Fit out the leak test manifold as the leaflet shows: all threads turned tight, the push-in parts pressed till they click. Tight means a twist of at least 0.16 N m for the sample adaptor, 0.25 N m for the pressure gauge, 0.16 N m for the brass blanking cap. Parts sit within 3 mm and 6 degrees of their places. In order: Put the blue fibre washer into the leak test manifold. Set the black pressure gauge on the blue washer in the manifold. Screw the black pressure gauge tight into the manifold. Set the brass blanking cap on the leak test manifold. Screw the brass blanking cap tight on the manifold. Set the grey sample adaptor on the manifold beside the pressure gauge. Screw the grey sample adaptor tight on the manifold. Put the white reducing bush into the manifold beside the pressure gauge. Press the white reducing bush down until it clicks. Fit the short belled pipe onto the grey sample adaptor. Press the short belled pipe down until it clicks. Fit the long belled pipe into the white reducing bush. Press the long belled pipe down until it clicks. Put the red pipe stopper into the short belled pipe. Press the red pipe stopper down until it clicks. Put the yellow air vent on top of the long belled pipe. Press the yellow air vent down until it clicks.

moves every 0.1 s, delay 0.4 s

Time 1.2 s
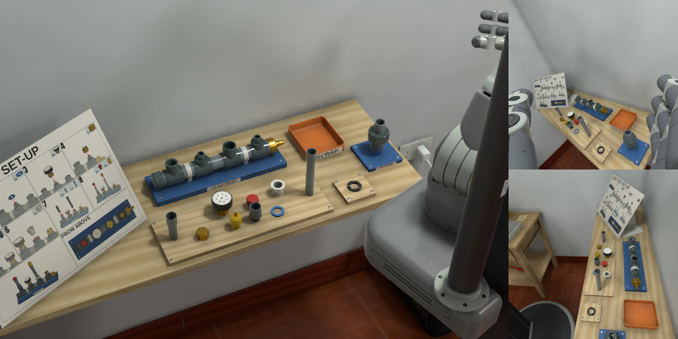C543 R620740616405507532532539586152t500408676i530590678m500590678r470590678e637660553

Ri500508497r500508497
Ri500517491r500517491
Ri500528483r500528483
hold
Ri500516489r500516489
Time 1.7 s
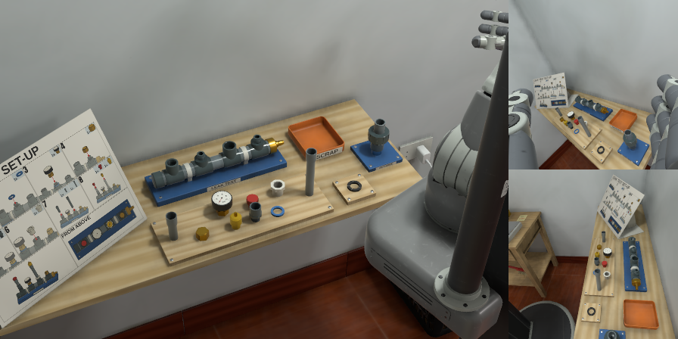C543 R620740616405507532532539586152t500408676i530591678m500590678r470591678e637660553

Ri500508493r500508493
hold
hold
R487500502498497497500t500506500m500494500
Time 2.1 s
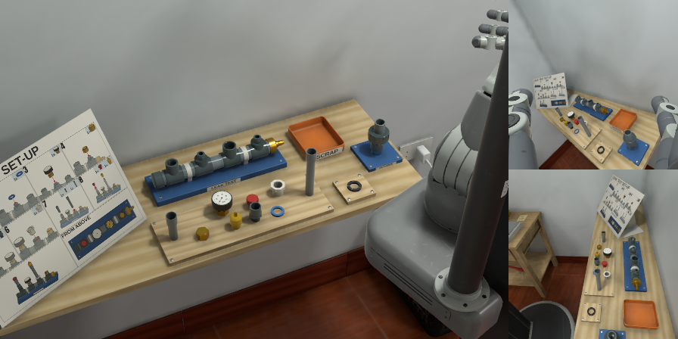C543 R620740616405507532532539586152t500407676i530620661m500590678r470620661e637660553

R472501504496494494500t500512500m500488500
R458503504495491490500t500511500m500489500
R449506503494489487500t500510499m500490499
R446508501494488486500t500508499m500490499
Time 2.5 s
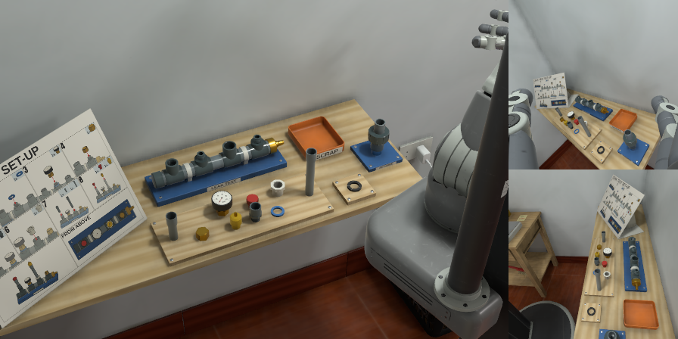C543 R620740616405508531532540586152t500408676i530622660m500590678r470622660e635659554

R444509498494488485500t500507500m500489500
R445512495496487483500t500506500m500488500
R446514492497487482500t500507500m500488500
R448517489498488481500t500507500m500488500
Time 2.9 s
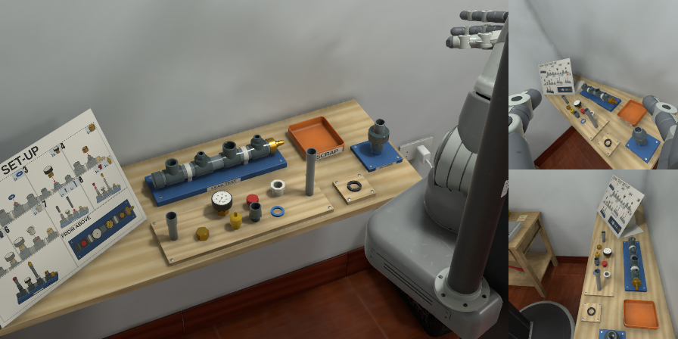C543 R597743618405527513524543587126t500423676i530621660m500573678r470621660e620653555

R449519486500487481500t500508499m500488500
R450521484502487480500t500508499m500488499
R452524483504487479500t500509500m500488494
R454527481506487479500t500509500m500488488
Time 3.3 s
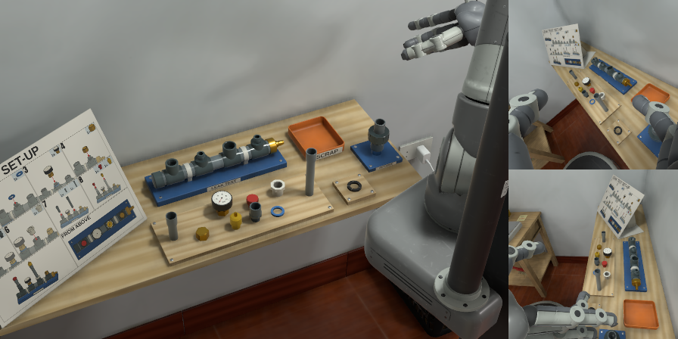C543 R576749614413549495519542589107t500429676i530621660m500560678r470621660e604648552

R456530481508487480500t500510500m500487484
R458533481510487481500t500510500m500489488
R459535481513488482500t500510498m500497494
R461537482515488484500t500512491m500498498
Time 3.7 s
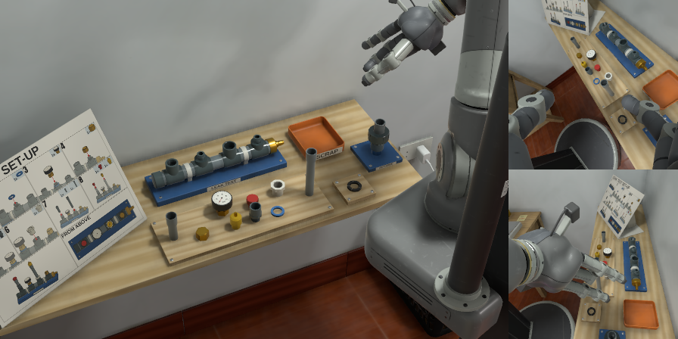C543 R555760607434573482512534593082t500438676i530621660m500544674r470621660e591644545

R462538482517488486500t500512487m500498500
R462539483518489489500t500512484
R463540483519489491500t500511492i500503497m500497499r500503497
R464539483519490493500t500508500i500500499m500486494r500500499
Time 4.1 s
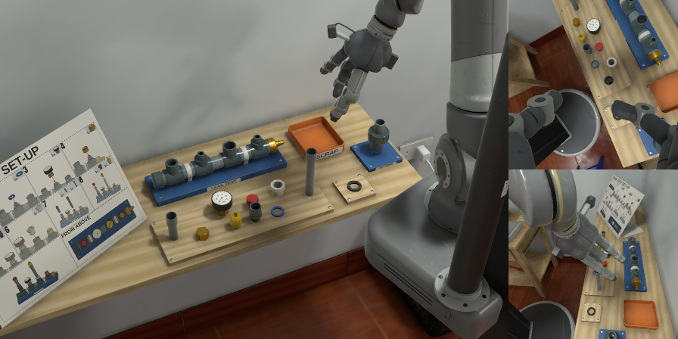C543 R537776599460590485501517599059t500450675i530621660m500532660r470621660e581643542

R467536483517491496500t500497502i500503497m500500501r500503497
R474529486514492498500t500498498m500504502
R483521490510495499500t500499497
R491511495505497500500t500502498
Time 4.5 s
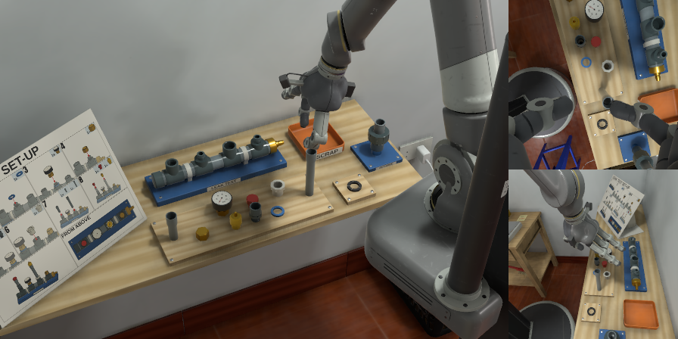C543 R518796591477597508482488598036t500467660i530620661m500526658r470620661e567646542

Rt500502499m500501500
hold
Ri500503497r500503497
R501502500501500500500
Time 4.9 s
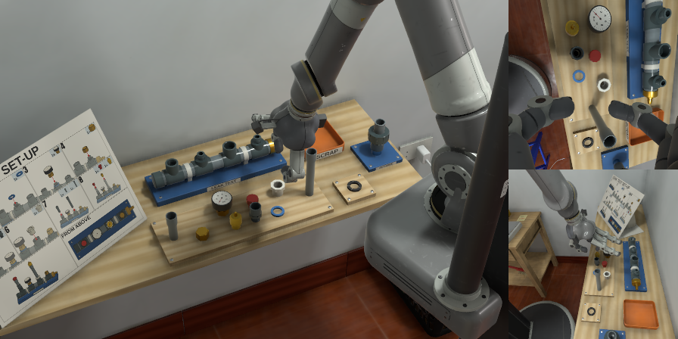C543 R510805586478595520474474593041t500466659i530620661m500530660r470620661e555650541

R501511501504495500500
R500521501505489500500i500503497r500503497
R498533502498484493500i500506495r500503497
R497543503491481485500r500503497
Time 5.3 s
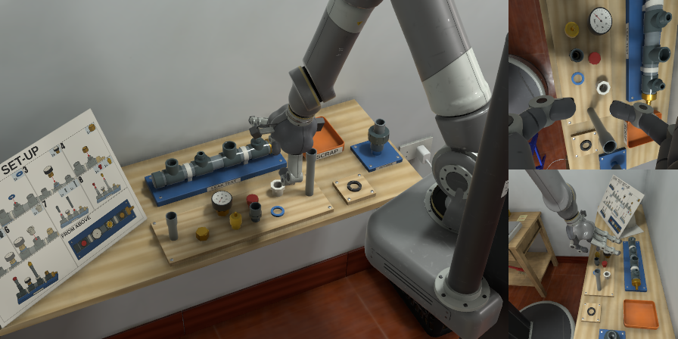C543 R510805586478595520474474593039t500467658i530619662m500530660r470619662e555650542

R496546504487484482500i500505496r500503497
R498542503487489483500i500503497r500504496
R500534502492495490500
R501526501498499497500r500506495
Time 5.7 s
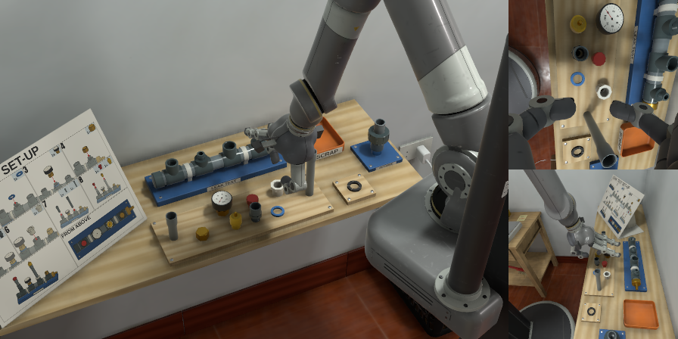C543 R510817587481597516455477586039t500467658i530620661m500530660r470617664e546660552

R501514500
hold
R499500500500500500500r500505496
Rr500505496
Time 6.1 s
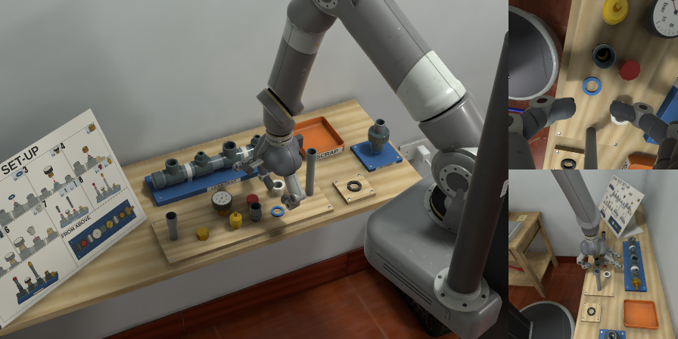C543 R509834588500600500441500580039t500467658i530624657m500530660r470615665e533675558

R500500500r500505496
R501501500r500504496
R500510500
R500520500
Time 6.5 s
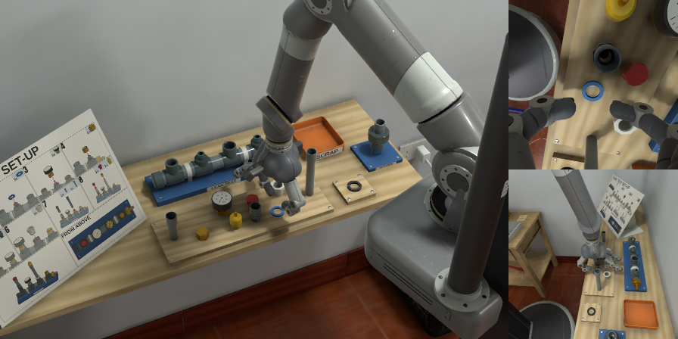C543 R509837588500600500440500580039t500467658i530625657m500530660r470620661e533676559

R500520500
R500515500
R500507500
hold
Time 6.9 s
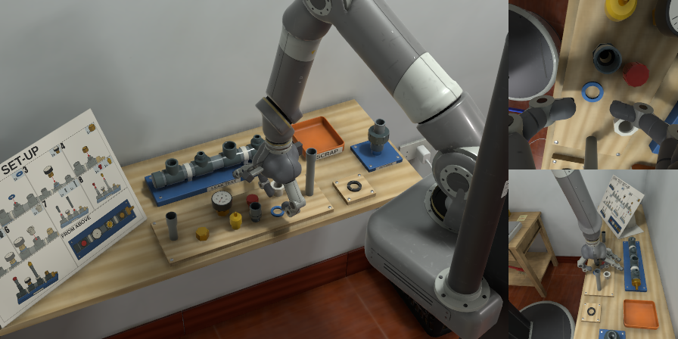C543 R509840588500600500441500580039t500467658i530625657m500530660r470624658e531679561

hold
Rt500505500m500496500
R500500500t500513500m500488500
Rm500488500
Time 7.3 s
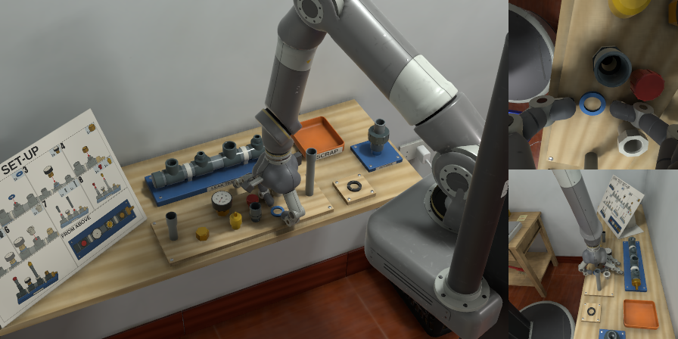C543 R509845588500600500440500580039t500467658i530625657m500530660r470624657e530683562

Rt500500499i500499501m500499499r500499501
Rt500500498i500494506m500497497r500494505
Ri500493506r500493506
R500499500t500502499i500492506m500497499r500492506
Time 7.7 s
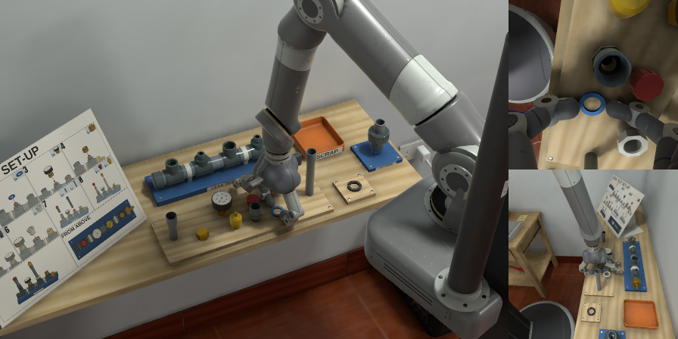C543 R509845588500600500441500580025t500475659i530625657m500523661r470624657e530682562

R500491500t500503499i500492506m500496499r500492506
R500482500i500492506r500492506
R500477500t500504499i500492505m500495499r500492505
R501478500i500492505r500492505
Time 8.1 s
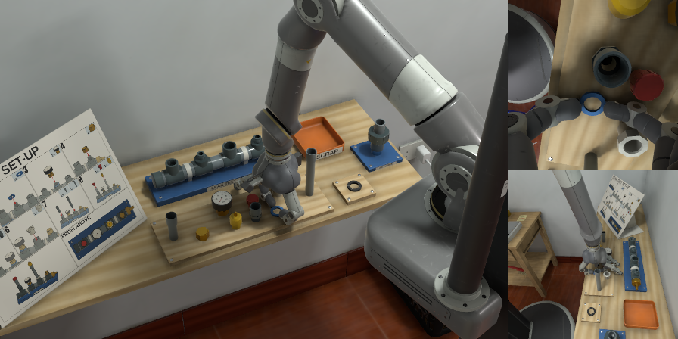C543 R509845588500600500441500580025t500474657i530618663m500522659r470618663e530682562

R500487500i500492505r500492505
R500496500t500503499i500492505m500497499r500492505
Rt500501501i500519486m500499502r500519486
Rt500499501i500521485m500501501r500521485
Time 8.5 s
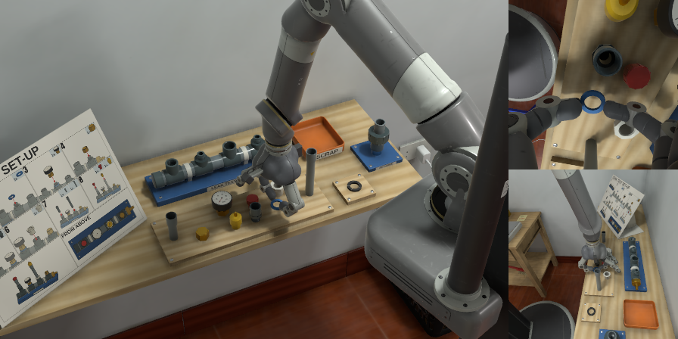C543 R509835588500600500440500580018t500477657i530607670m500518658r470607670e533675558

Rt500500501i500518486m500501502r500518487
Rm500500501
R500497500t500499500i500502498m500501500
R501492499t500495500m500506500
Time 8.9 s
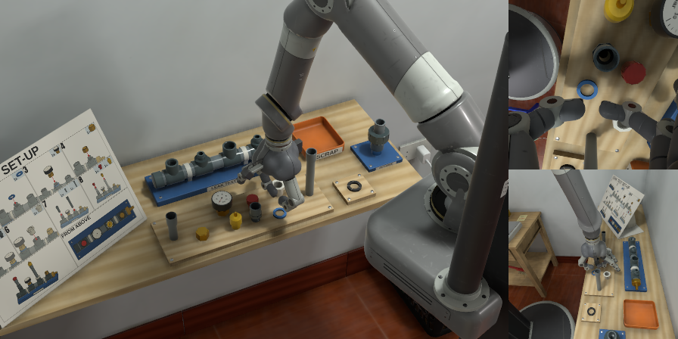C543 R509835588500600500440500580016t500478657i530621660m500518659r470621660e533675558

R502495497t500491500m500511500
R503503496t500491500m500511500
R502508497m500507500
R501509498
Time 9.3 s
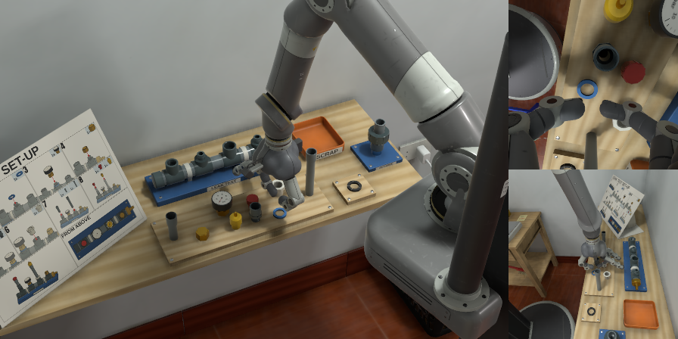C543 R509833588500600500441500580019t500477658i530624657m500519660r470625657e534673557

R501506499
hold
hold
R500511500
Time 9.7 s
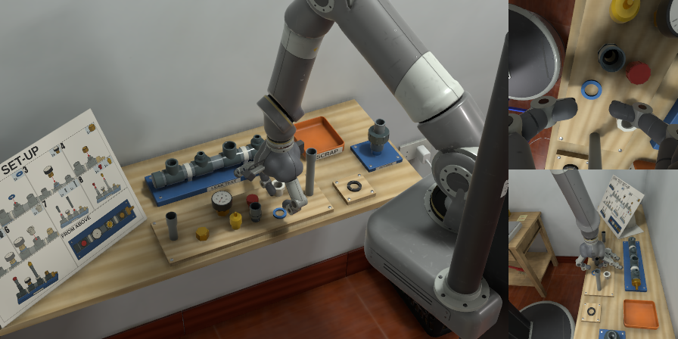C543 R510836586500600500441500580038t500469657i530624657m500530660r470625657e533675558

R500521500500499500500
R500521500
R500515500
R500507500
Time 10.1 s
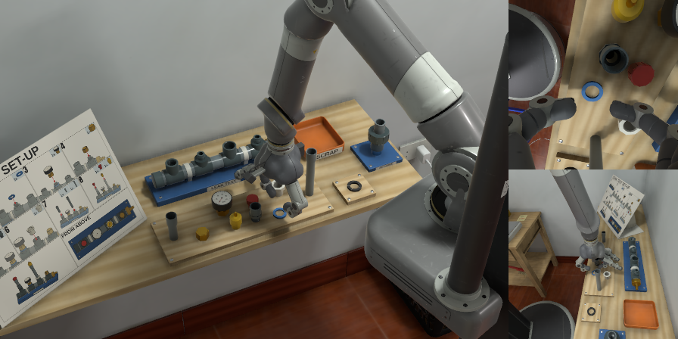C543 R510840586500600500440500580039t500468658i530624657m500530660r470625657e532677559

R500502500
hold
hold
Rt500510500m500492500
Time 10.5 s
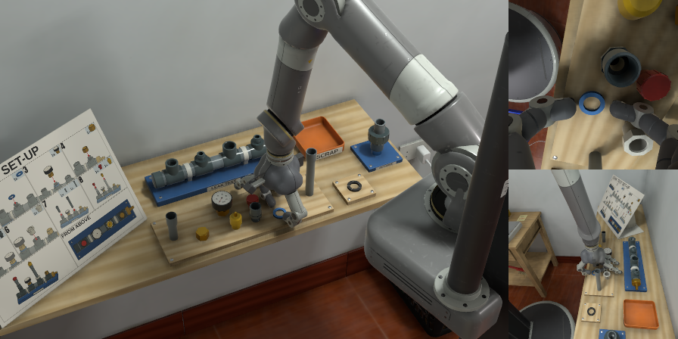C543 R510845586500600500440500580039t500468658i530624657m500530660r470625657e530682562

Rt500513500m500488500
Rt500504500m500496500
Rt500501500i500498502m500499499r500499501
Rt500501498i500493506m500497497r500495504
Ri500493506m500498498r500492506
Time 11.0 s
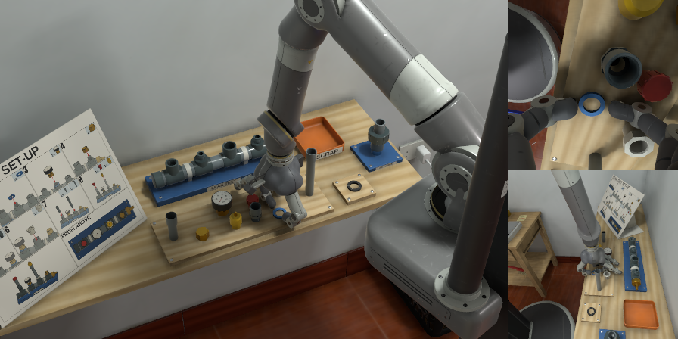C543 R510845586500600500440500580026t500474658i530624657m500524660r470625657e530682562

R500496500t500502499i500492506m500497499r500492506
R500487500t500503499i500492506m500496499r500492506
R500479500i500492506r500492505
R500476500t500504499i500492505r500492505
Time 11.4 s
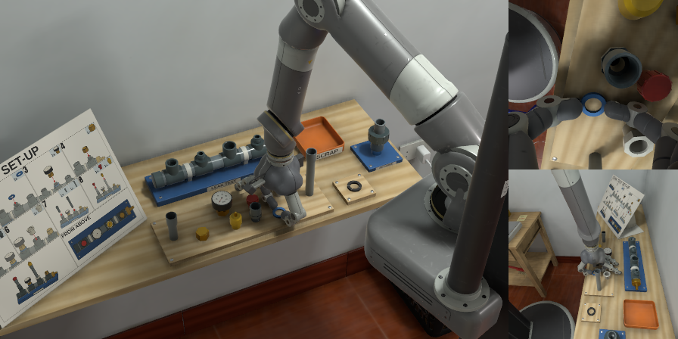C543 R510845586500600500440500580025t500475657i530618662m500523659r470618662e530682562

R501482500i500492505m500495499r500492505
R501492500i500492505r500492505
Ri500492505r500492505
Ri500493504m500494498r500491504
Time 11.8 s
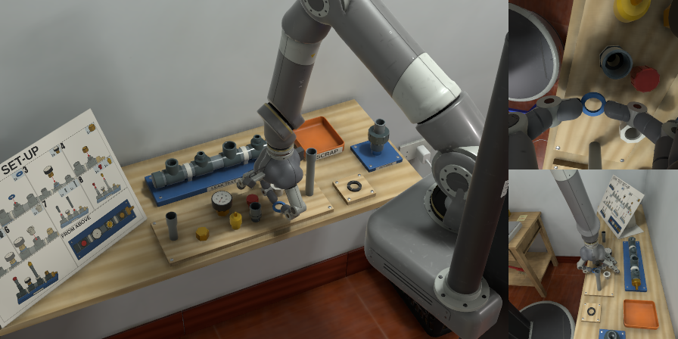C543 R510836586500600500440500580025t500475658i530608669m500523659r470608669e533676559

hold
R497494502500494500500r500495502
R492484506500482500500
R483477512499468500500
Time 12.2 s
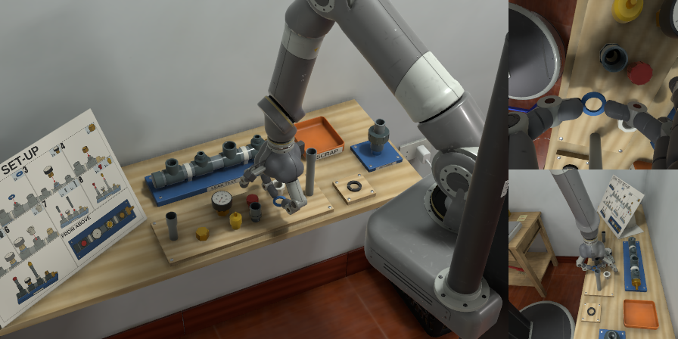C543 R510835586500600500440500580024t500476658i530599675m500523660r470598675e534674558

R473475519499455501500
R466478525499448501500
R463481528499446500500
R462485528500447501500
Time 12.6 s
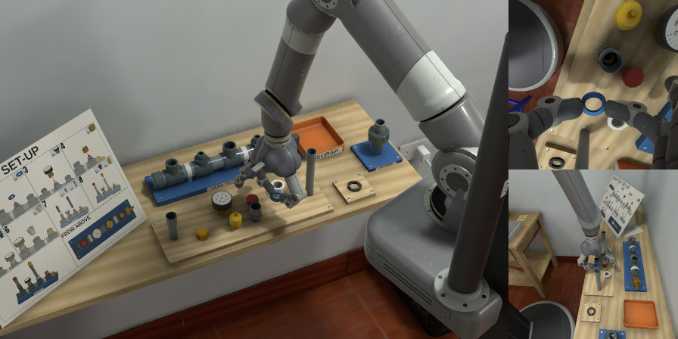C543 R506829589500600500421500561024t500476658i530598675m500523660r470595676e537671558

R462489527500449501500
R464491526499451501500
R465494525499453502500
R467496524500454502500
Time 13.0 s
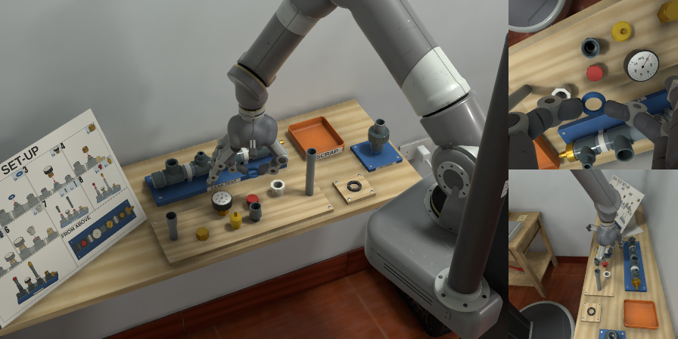C543 R488820602500600498403499474024t500476658i530598675m500523660r470595676e542674566

R469500522500454502500
R469504521500454502500e500537523
R473508519500458502500e503541525
R482513515500466502500e500534516
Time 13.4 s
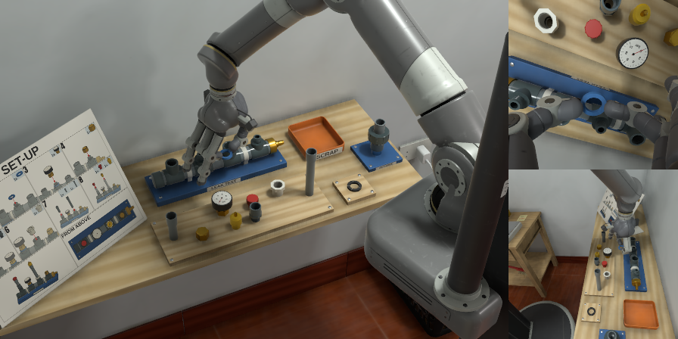C543 R473817613500600497445497416024t500476658i530598675m500523660r470595676e541685576

R490514508500477502500e497522507
R495508502501489501500e498509502
hold
hold
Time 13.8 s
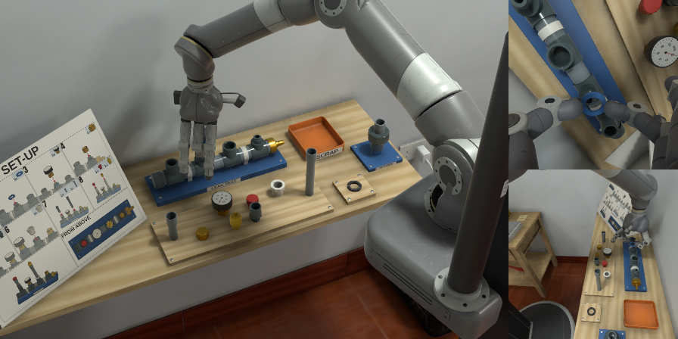C543 R464821620500600496496496400024t500476658i530598675m500523660r470595676e540702584

hold
R500503499
R500507499501500499500
R500507499
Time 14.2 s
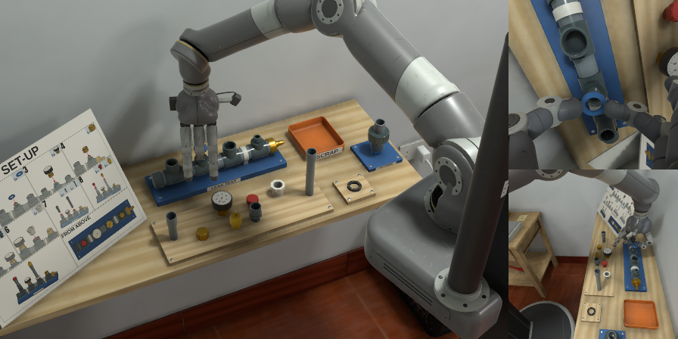C543 R463823620500600497506497400024t500476658i530598675m500523660r470595676e540704585

R500506500
R500505500
R500506500
R499506500
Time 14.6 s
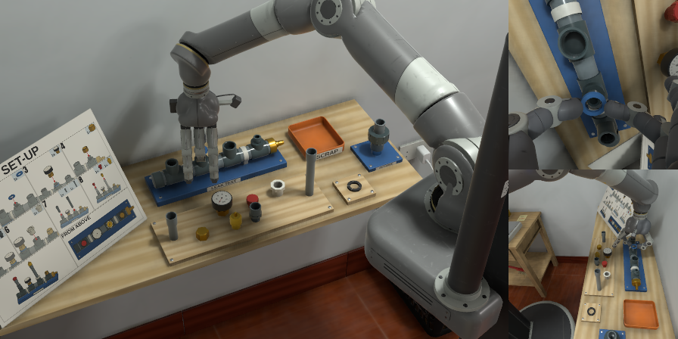C543 R463825620501600497506497400024t500476658i530598675m500523660r470595676e539706585

R500507500
R500506500
R500505500
hold
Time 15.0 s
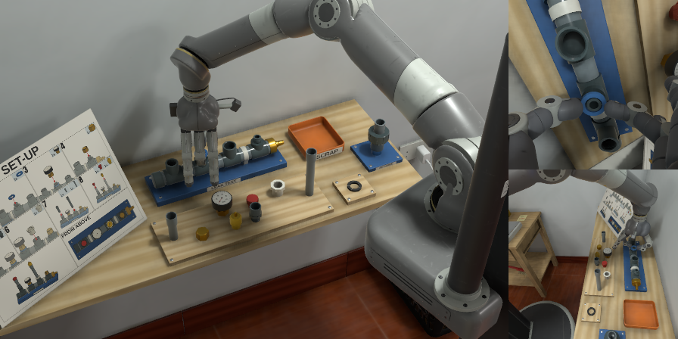C543 R463828620501600497506497400024t500476658i530598675m500523660r470595676e538707585

hold
hold
hold
Rt500502499i500499500m500497499
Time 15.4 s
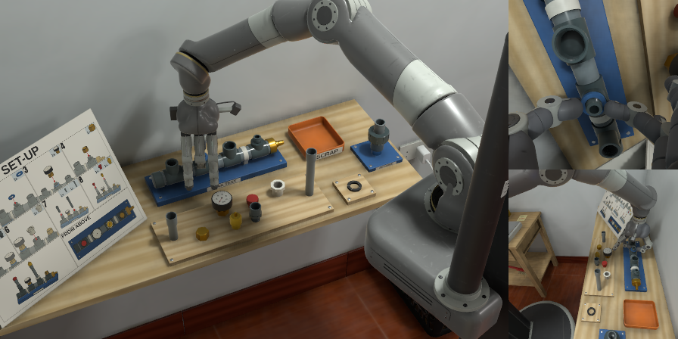C543 R463830620501600497506497400024t500476658i530598675m500523660r470595676e538709585

R500500500500499500500t500501500i500501500m500499500
Rt500498500i500501500m500502500
R500498500t500497500m500503500
R500492500t500495500i500499500m500505500
R500483500500501500500t500493500i500512493m500506500r500514493
R501473499t500495500i500515491m500504500r500517491
